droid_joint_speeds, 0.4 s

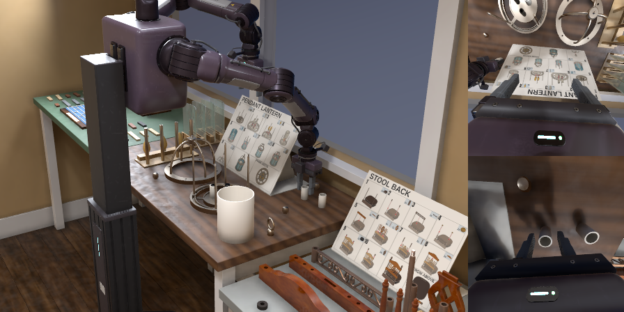R joints 73 16 -120 48 -53 9 121, 567 -192 41, 0 0 -100, 14 -99 0, 46. L joints 114 22 -112 93 -76 22 159, 504 87 361, 0 0 -100, 0 100 0, 110. Torso joints 926. Base. Camera -725 -1724 990, 50 78 -38, 84 -54 0

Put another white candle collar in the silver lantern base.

[0.00, 0.00, 0.00, -0.01, 0.00, 0.00, 0.00, 0.95, 0.00, 0.00, 0.00, 0.00, 0.00, 0.00, 0.00, 0.00, 0.000, 0.000, 0.000, 0.000]
